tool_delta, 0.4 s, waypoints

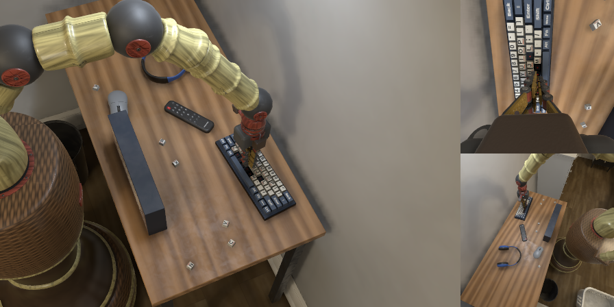R 121 1333 788, 1 100 0, -85 0 -53, 2. Base. Camera 1401, 4 85 52, 100 -5 0

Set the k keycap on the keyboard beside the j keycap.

R368566499500500479522 B500500500
